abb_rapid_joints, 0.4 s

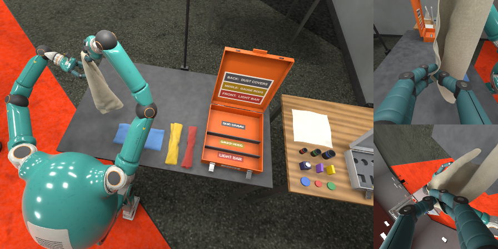R joints 150 50 -45 62 108 -91 -157, 539 3 498, 30 72 -63, -63 -35 -70, 0, tips 0 -1 144, 12 -4 144, -12 4 147. L joints 109 64 -39 75 -44 80 -138, 581 88 288, -7 -90 -42, -100 7 2, 0, tips 0 3 146, 12 -4 146, -12 -4 146. Torso joints 317. Base. Camera -51 -524 1124, 46 4 -89, 18 -98 5
T_ROB_R: MoveAbsJ [149.5,50.1,-45.5,62.1,108.5,-91.0,-157.4], vmax, fine, tool0;
T_ROB_R: g_MoveTo 0.0;
T_ROB_R: Set_thumb [0.0,-1.1,144.3];
T_ROB_R: Set_index [11.5,-4.1,143.9];
T_ROB_R: Set_middle [-11.5,4.5,147.2];
T_ROB_L: MoveAbsJ [109.4,64.3,-39.1,74.7,-43.9,80.0,-138.4], vmax, fine, tool0;
T_ROB_L: g_MoveTo 0.0;
T_ROB_L: Set_thumb [0.0,2.5,145.5];
T_ROB_L: Set_index [11.5,-4.4,146.5];
T_ROB_L: Set_middle [-11.5,-3.7,146.4];
Set_torso [316.9];
Set_base [0.0,0.0,0.0];

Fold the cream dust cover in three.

T_ROB_R: MoveAbsJ [150.6,52.3,-47.6,68.9,104.1,-89.2,-146.3], vmax, fine, tool0;
T_ROB_R: Set_thumb [0.0,25.0,126.2];
T_ROB_R: Set_index [11.5,-19.7,133.5];
T_ROB_R: Set_middle [-11.5,-20.8,133.5];
T_ROB_L: MoveAbsJ [112.5,73.4,-41.3,83.2,-48.8,76.5,-131.1], vmax, fine, tool0;
T_ROB_L: g_MoveTo 0.6;
T_ROB_L: Set_thumb [0.0,-26.2,125.8];
T_ROB_L: Set_index [11.5,18.1,133.5];
T_ROB_L: Set_middle [-11.5,19.5,133.7];
Set_base [-0.2,-0.1,0.0];
